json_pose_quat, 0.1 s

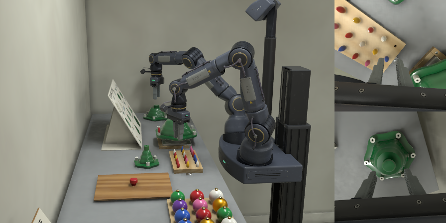R 459 -551 983, 0 0 -100, -34 -94 0, 54. L 403 102 945, 0 0 -100, 50 -86 1, 24. Base. Camera 605 1850 1524, -8 -96 -26, -100 9 0
{"right": {"position": [0.459, -0.551, 0.983], "rotation": [0.002, -0.985, 0.172, 0.001], "gripper": 0.054}, "left": {"position": [0.403, 0.102, 0.945], "rotation": [0.003, 0.966, 0.260, 0.001], "gripper": 0.024}, "base": [0.000, 0.000, 0.000]}

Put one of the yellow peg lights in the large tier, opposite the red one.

{"right": {"position": [0.459, -0.550, 0.983], "rotation": [0.001, -0.985, 0.172, 0.000]}, "left": {"position": [0.386, 0.131, 0.921], "rotation": [0.000, 0.966, 0.260, 0.000]}}
